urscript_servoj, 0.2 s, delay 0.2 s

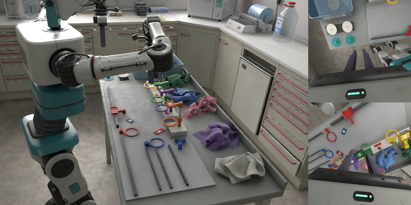R joints 101 33 -86 99 -82 98 -59, 461 -130 207, 4 -1 -100, 81 59 3, 50. L joints 124 66 -103 109 -72 102 25, 400 330 255, 0 0 -100, -31 -95 0, 24. Torso joints 402. Base. Camera -183 -1126 738, 48 73 -49, 85 -53 3
servoj([1.7549, 0.5755, -1.4947, 1.7283, -1.4337, 1.7106, -1.0365]) # right
rq_move(155) # right
servoj([2.1623, 1.1436, -1.8060, 1.8949, -1.2479, 1.7840, 0.4414]) # left
rq_move(207) # left
set_torso([0.402])
set_base([0.000, 0.000, 0.0000])

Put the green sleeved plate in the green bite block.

servoj([1.7259, 0.4783, -1.5196, 1.5797, -1.4906, 1.6781, -1.0734]) # right
rq_move(161) # right
servoj([2.1619, 1.1443, -1.8060, 1.8941, -1.2471, 1.7835, 0.4402]) # left
set_base([0.000, 0.000, -0.0001])
